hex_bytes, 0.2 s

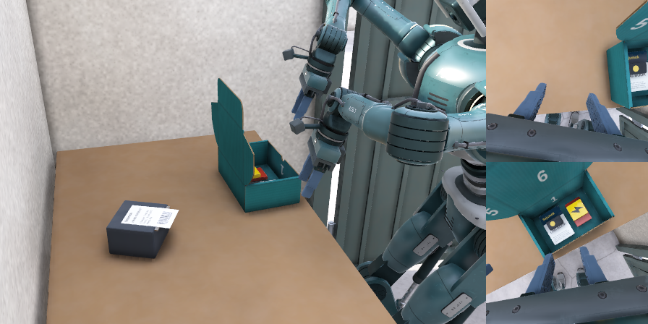R 150 530 1287, -35 94 0, -1 0 100, 41. L 151 604 1046, -34 94 0, 0 0 100, 65. Base. Camera 756, 1 47 89, 100 -1 0

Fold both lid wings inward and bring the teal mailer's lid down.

81D81080B8107F57BA9FB8288147DF7FB7ED84A684800800800
